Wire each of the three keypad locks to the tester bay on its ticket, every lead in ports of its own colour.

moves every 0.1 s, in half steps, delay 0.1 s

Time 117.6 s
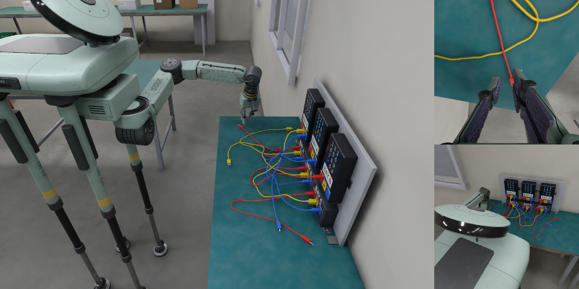C536 R534677542493598519406500465021e449614542

R489520518501478502500
R498506507501492502500
hold
hold
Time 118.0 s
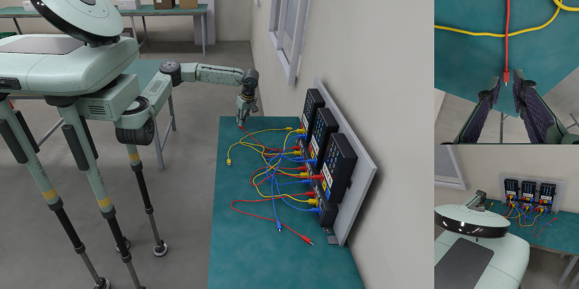C536 R532681546489598518413499451021e449616542

hold
R502514499
R500526500
R500536500
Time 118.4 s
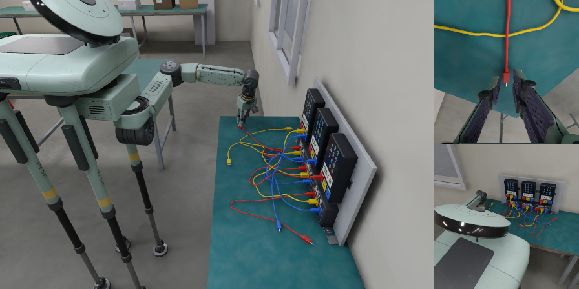C536 R532683545489598518413499451021e449617543

R500534500
R502526499
R500516500500500500479
R500508500
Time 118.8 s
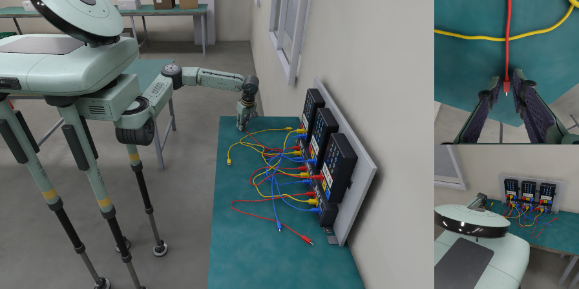C536 R532688545489598518413499451019e449620543

hold
hold
hold
hold
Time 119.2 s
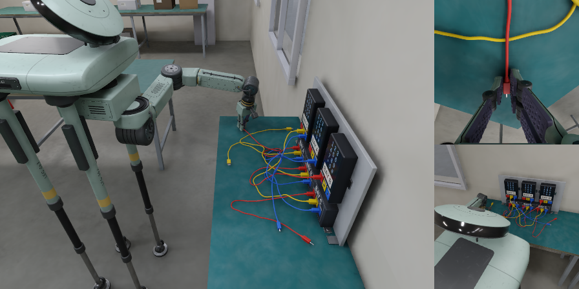C536 R532689545489598518413499451011e449620543

hold
hold
R499498498e499490498
R501486492499504498500
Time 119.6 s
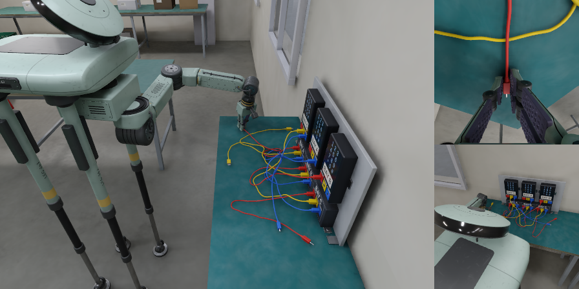C536 R532689545489598518413499451011e449620543

R507472480500510500500
R514458452500532500500
R521452424500554500500
R529446401500570500500e516470488
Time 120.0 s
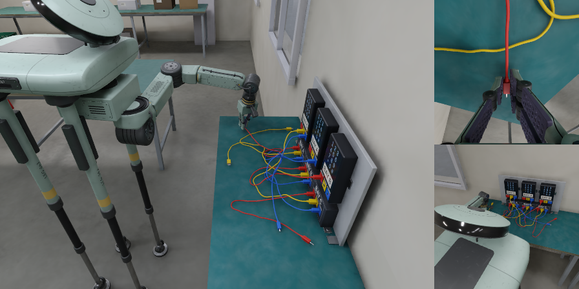C536 R534683539492598520406500465011e450617542

R533448390500574500500e524470485
R537452385500574500500e534476482
R538456387498574501500e540482480
R541456387498572501500
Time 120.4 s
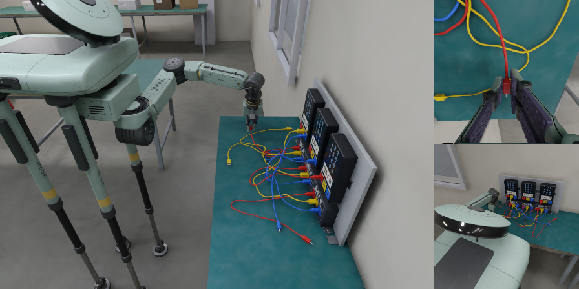C536 R542671513504598521403499523011e457610538

R544458385498572501500
R547462385500572500500e557492470
R549464388499572498500e559492466
R555464389499574498500e563496461
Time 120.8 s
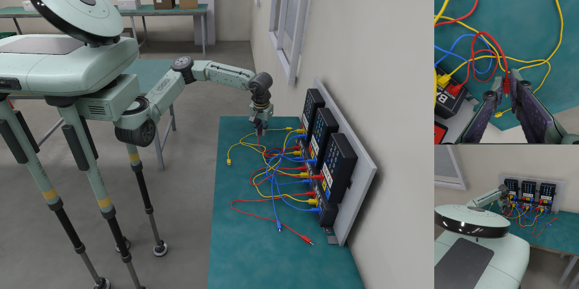C536 R551663489514598516428499569011e469608532

R557466393498572501500e568504457
R561470395498574501500e570506450
R568474397499576498500e569508446
R571482412499572498500e564510445
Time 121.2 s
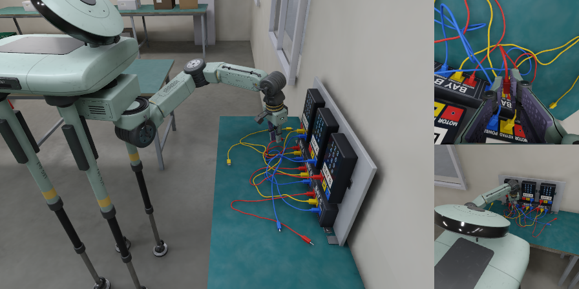C536 R564656468519598506472499596011e484609521

R566490431499562498500
R552498456499542498500
R538504477500520497500
R521504494500506497500
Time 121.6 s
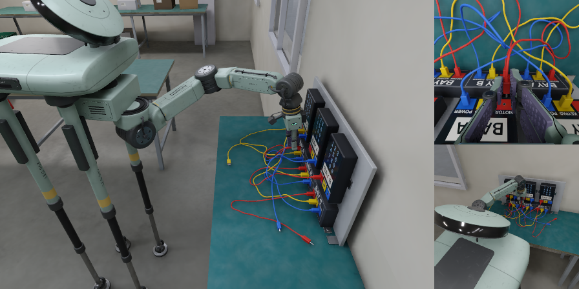C536 R575655457520598499504500600011e493612513

hold
hold
hold
hold
hold
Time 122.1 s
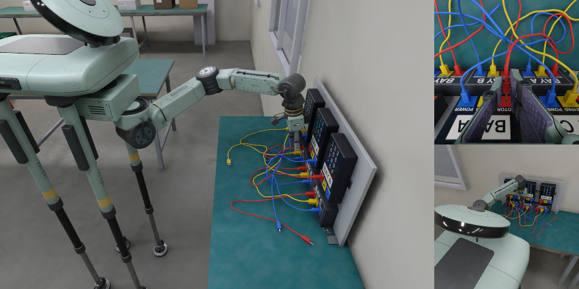C536 R576655457521598499504500600011e493612512

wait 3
R509500498500496503500
R519498498500492503500
R528498497
R532498499
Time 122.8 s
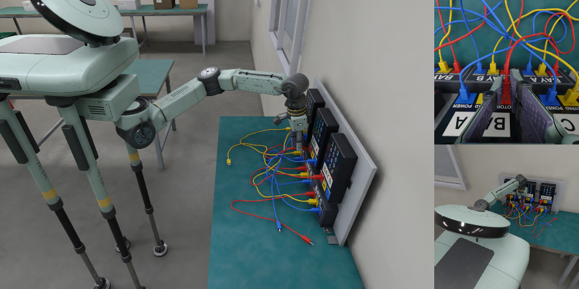C536 R579655457519598500501500600011e496612509

R530500500501498494500
R530502500501498492500
R526502501
hold
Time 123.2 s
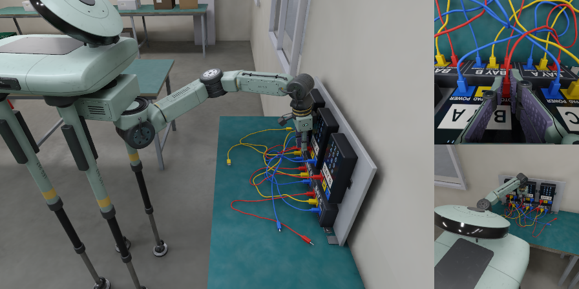C536 R582655456520598501501499600011e498613507

R508500501499500496500
R501498502499500498500e492490506
R497498502e493492508
R494498502
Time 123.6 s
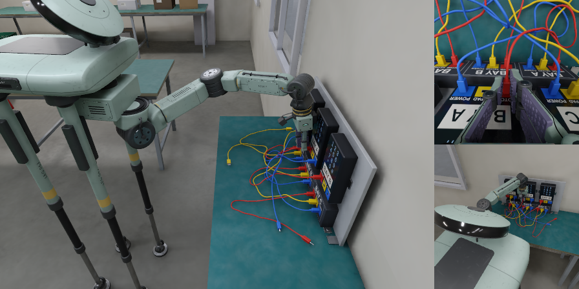C536 R582655456520598500501500600011e497612507

hold
hold
R500498500500500500500
hold
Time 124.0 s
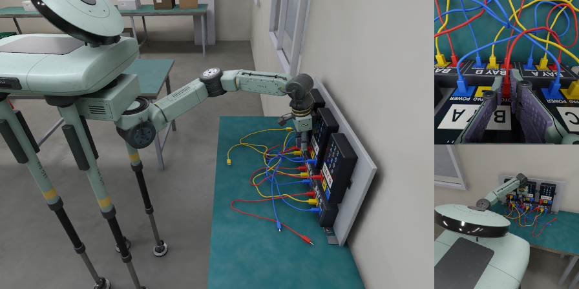C536 R582655456521598500501500600011e497612508

hold
hold
R498498501500500500510
hold
R496496501
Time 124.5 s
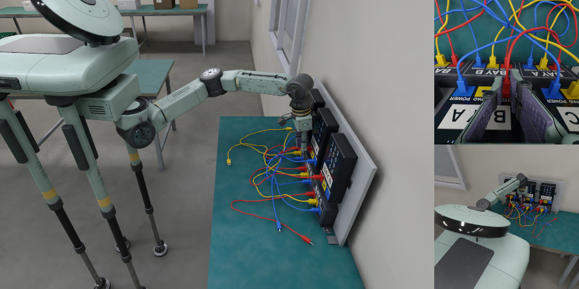C536 R582655457521598500501500600015e497612508

R496498501501498502500
hold
R500500500
hold
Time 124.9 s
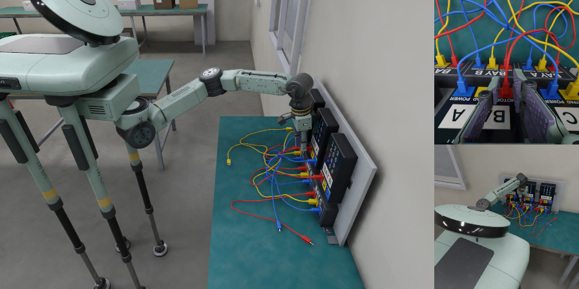C536 R581655457520598501500499600021e497612508

R493488500500504500500
R480476503500508500500
R451470512500528500500
R421474524498550501505e446500565
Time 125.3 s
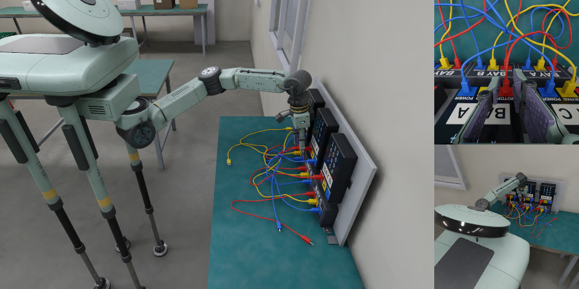C536 R578652457520598500505499600021e496611509

R399496535498564501500e428514584
R385520543498570501500e415532591
R382542543498570501500e413552587
R381552544498570501500e410566580
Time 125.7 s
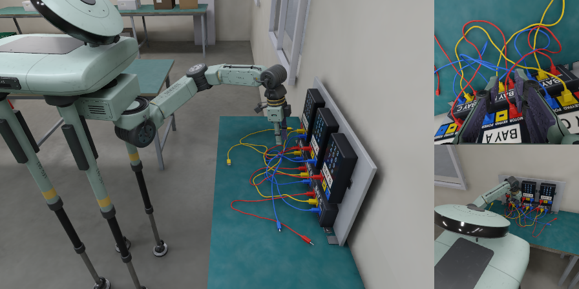C536 R554654465518598489553500585026e477616529

R384558545500566503500e411568569
R386566545500564503500e406568558
R390568543500566503500
R392570543500568503500
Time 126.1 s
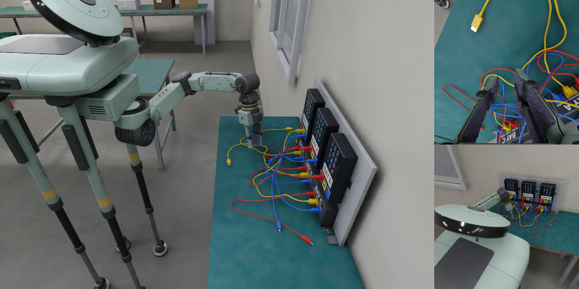C536 R534665473512598483582500557026e463627539

R402564539501566502500e415566526
R415560533501562502500e426556518
R440548523500550503500e447540509
R464536515500534503500
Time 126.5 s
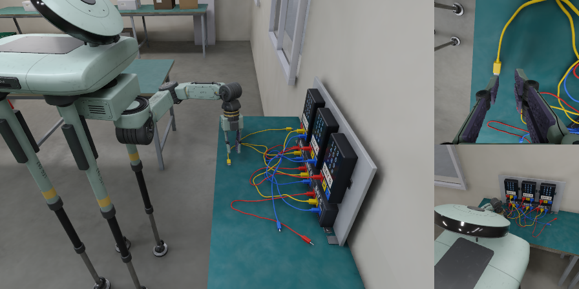C536 R514678481503598479599500512026e442643546

R485516506
R494506502500506500500
hold
hold
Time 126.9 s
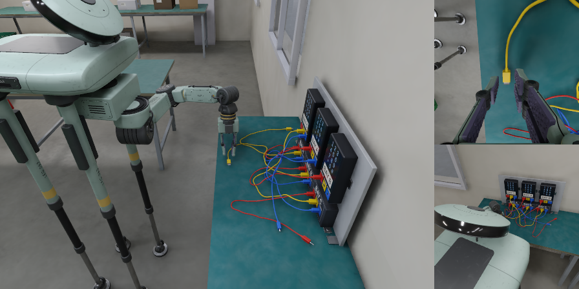C536 R512680482501598479600500504026e440645546

hold
hold
R500502500
hold
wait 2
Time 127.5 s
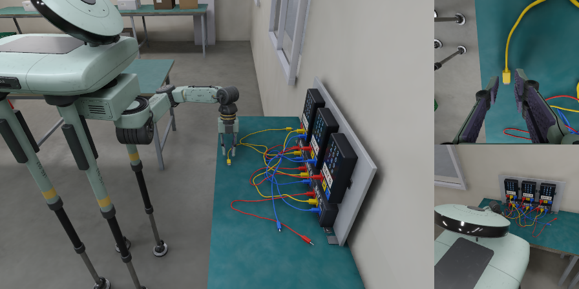C536 R512681482501598479600500504026e441645546

R500514500
R502526499
R500534497
R499532498
R500526500500498500500
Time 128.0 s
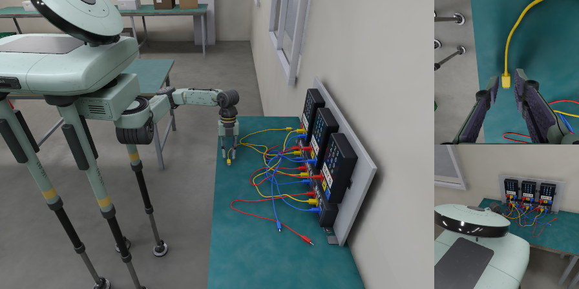C536 R512686482501598479600500504026e440649545

R500516500500498500474
hold
R500502500
hold
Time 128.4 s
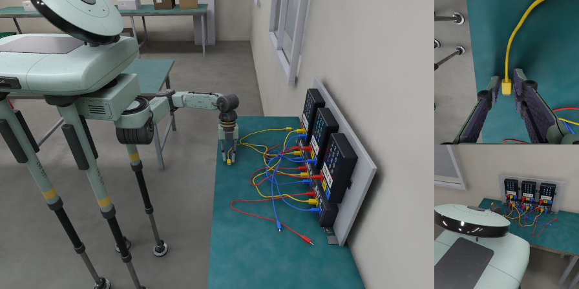C536 R512689482501598479600500505016e439650545

hold
hold
hold
hold
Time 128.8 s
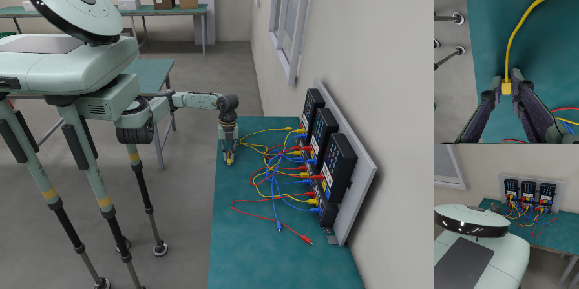C536 R512689482501598479600500505015e439650545

R502498499
R504486495
R509472486500496500500e518476501
R524454462501478502500
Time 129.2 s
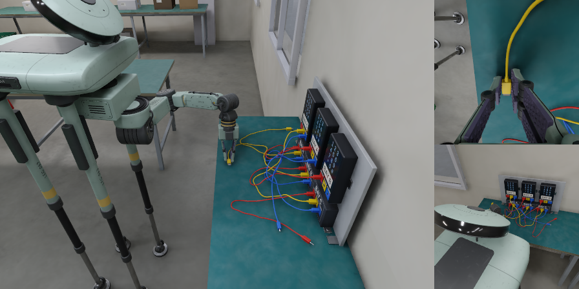C536 R512687481501598479600500505015e441648545

R542440439501460502500
R555430419500450500500
R560432410499450498500e599434469
R564432405499450498500
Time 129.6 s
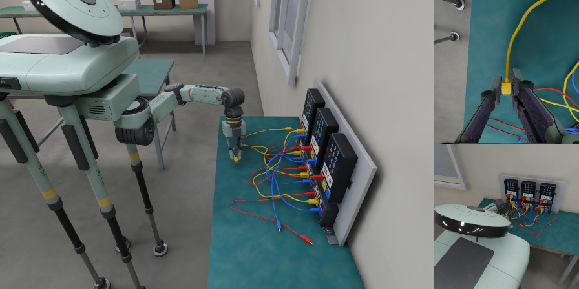C536 R521675468506598481595501533015e459636541

R565436404500452500500
R567436400499452498500
R569440399499452498500e594430425
R570446403499452498500e583430418
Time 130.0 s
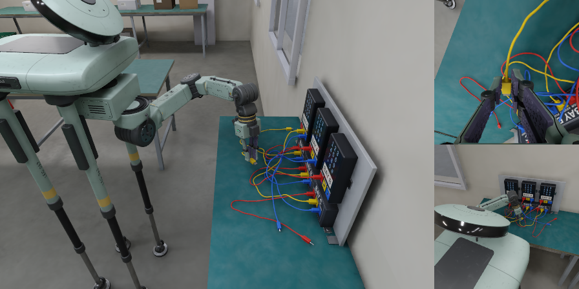C536 R535661448512598485578500562015e480622528

R573448398499450498500e583432403
R573456401499450498500e575440397
R577462400502446499500
R583476403502442499500
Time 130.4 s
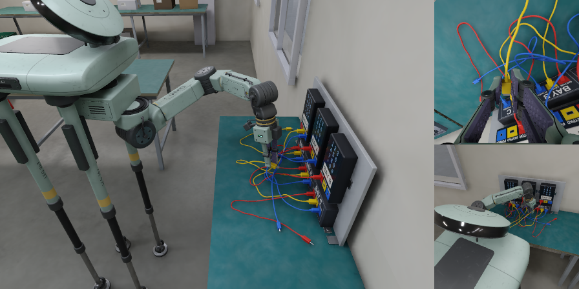C536 R550651427516598490552501586015e497609506

R586494408500438497500
R583518428499442498500e545490394
R577536453500452497500
R560538480500470497500
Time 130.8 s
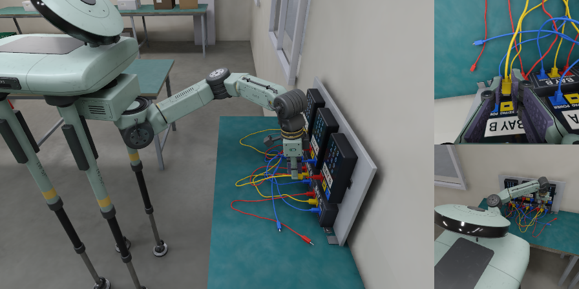C536 R566651409519598498513500599015e507606483

R539528496
R521516504
hold
hold
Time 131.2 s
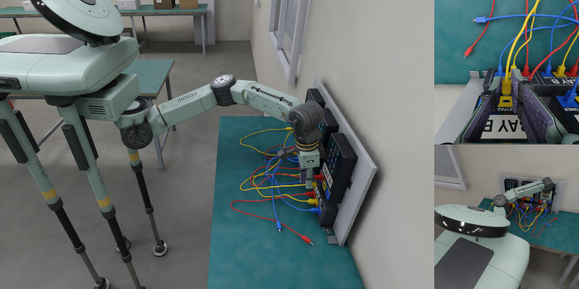C536 R574655408520598499504500600015e509608480

hold
R507500500500496500500
R516498498500494500500
R518500497500494500500
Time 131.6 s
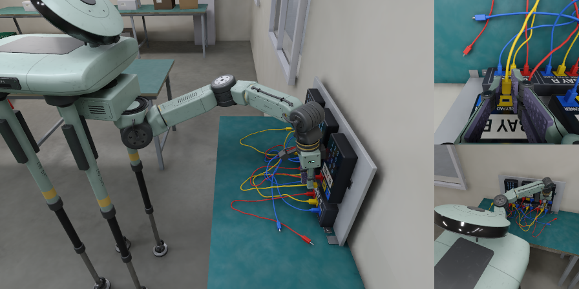C536 R575655407520598500502500600015e509609479

R514500499
R516498501
R520498500
R523500500500500497500
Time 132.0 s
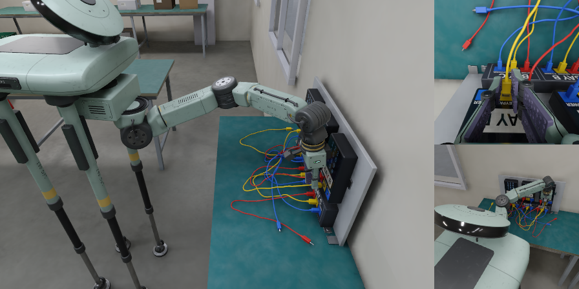C536 R578655407519598500501500600015e510609476

R526500501500500493500
R523502500
hold
R508500501499500496500
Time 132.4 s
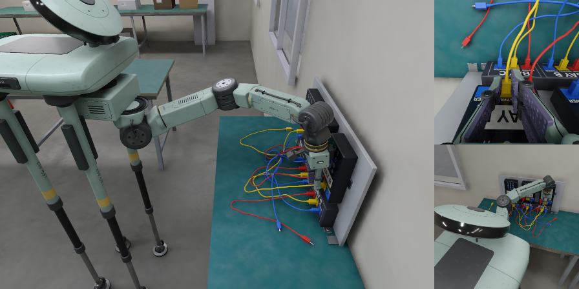C536 R580655407520598500501499600015e510610475

R501498502499500498500
R497498502e498494507
R494498502500500500500e496492505
hold
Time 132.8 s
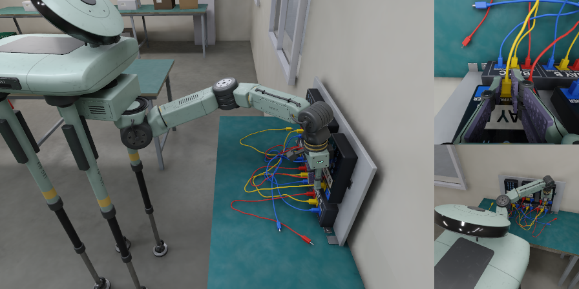C536 R580655407521598500502500600015e510609476

hold
R500498500500500500500
hold
hold
hold
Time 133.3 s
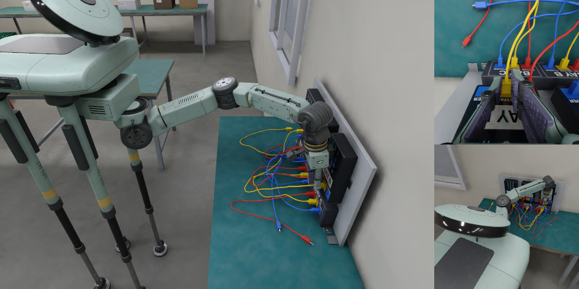C536 R580655407520598500502500600015e510609476

R498498501500500500510
hold
R496498501
R496500501501498502500
hold
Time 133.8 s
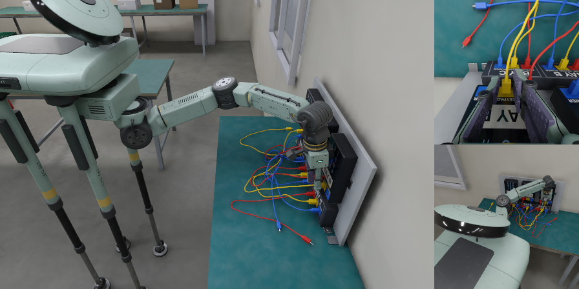C536 R579655407520598500502500600025e510609476

hold
hold
R493490500500504500500
R483480500500510500500
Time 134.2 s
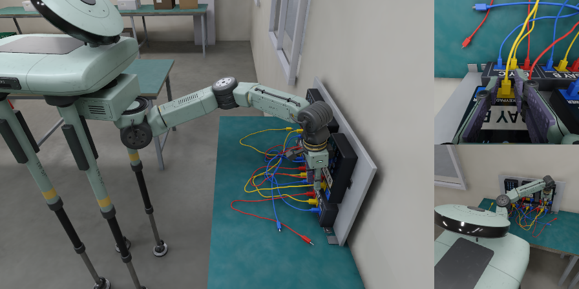C536 R579654407520598500502500600025e510609476

R458468497500530500500
R432464493502554499500
R415480486502576499500e482494553
R413504480502588499500e487508550
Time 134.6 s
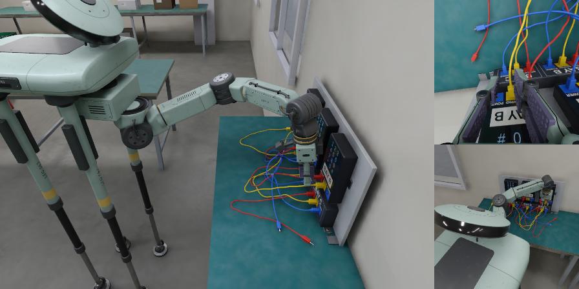C536 R566648406520598494535498594025e507607484

R421534471503594500500e496530538
R430556467502596499500e505550526
R449580468502594499500e510564517
R465596474502590499500e513572510
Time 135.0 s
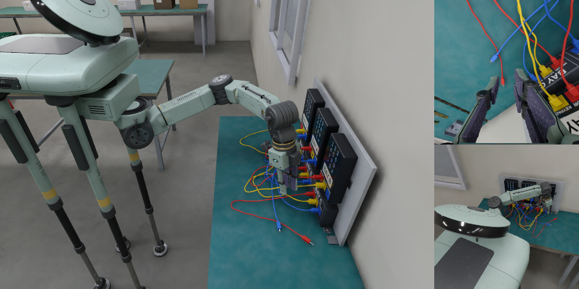C536 R552659400514598484586496551025e507615490

R483600480502576499500e512572503
R492600486500562500500e508566504
R501574494499536498500
R503550498499514498500
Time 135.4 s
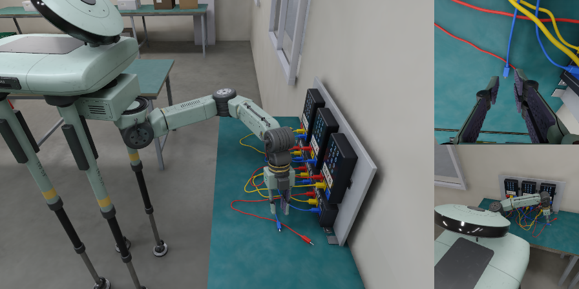C536 R550678397507598480599495510025e509628491

R501524502
R500510500500500500500
hold
hold
R502510499501506504494
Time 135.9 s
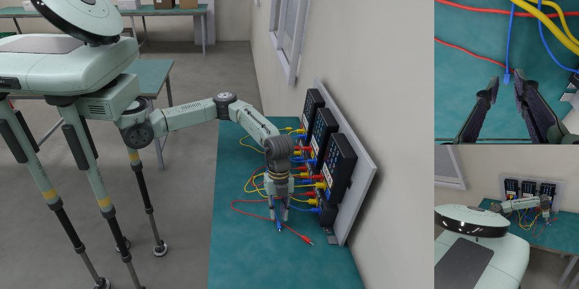C536 R550681397507598480599495509025e509630491

R504522499499512508500
R504532499499512508500
R502532499499510506500
R499524498
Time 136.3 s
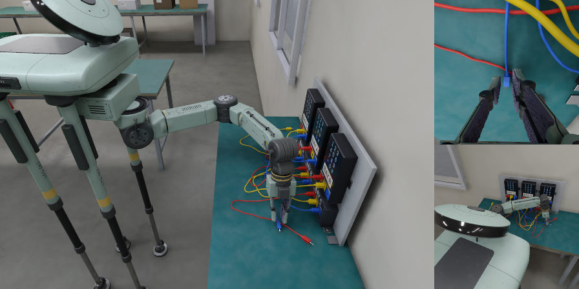C536 R551686397501598479600500502019e510634490

R500516500500502500481
R500508500
hold
hold
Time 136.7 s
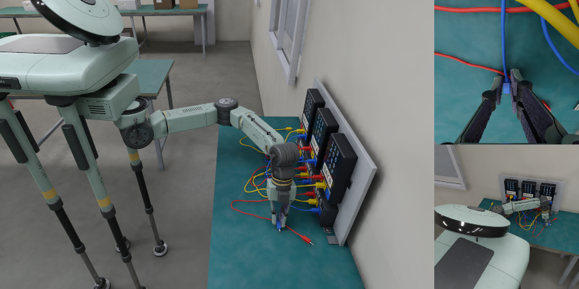C536 R551689397500598479600500500012e510636490

hold
hold
R500498500
R498484501501498502500e500484500
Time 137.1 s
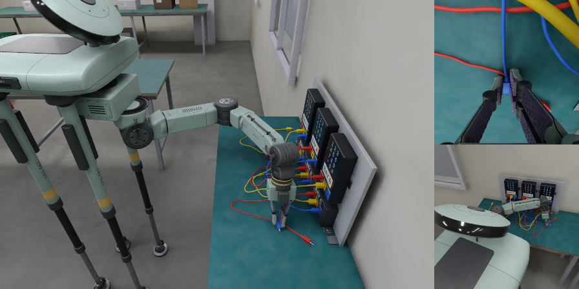C536 R551689397500598479600500501011e510636490

R498464501500492500500e500474500
R498432501500474500500e497458502
R500406503500452500500e495444504
R504390502500432500500e493432500
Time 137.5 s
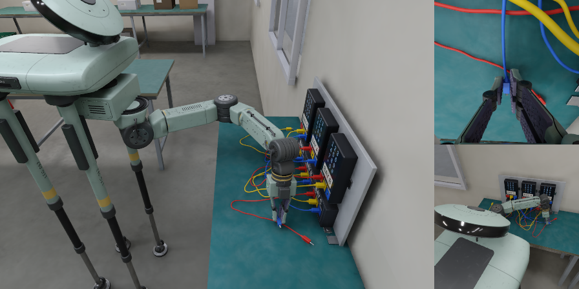C536 R551679397503598479599500513011e509628490

R512386503499418498500e491422494
R525398506498410501500e491424484
R536412505498406501500e492428473
R551436504499400498500e497438460
